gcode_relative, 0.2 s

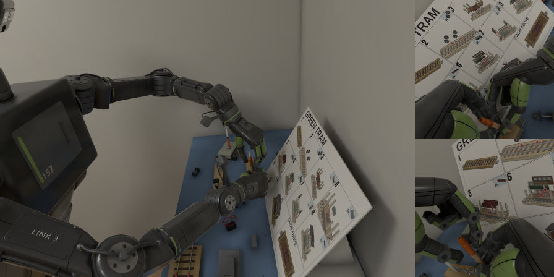R 529 246 80, -13 92 -38, 99 14 0, 2, tips 15 37 124, 24 54 125, 6 54 125, -10 43 56, -22 42 51. L 526 250 125, -2 2 -100, -92 40 3, 15, tips 15 -32 124, 24 -62 125, 6 -62 125, -10 -40 66, -21 -39 59. Base. Camera 571 -480 635, -20 85 -49, 98 14 -14

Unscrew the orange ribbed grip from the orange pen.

T1 G91 G1 X0.0 Y0.0 Z0.0 A0.0 B0.0 C0.0 S0.0
T2 G91 G1 X-0.1 Y0.3 Z-0.1 A-0.5 B0.4 C-17.5 S15.3
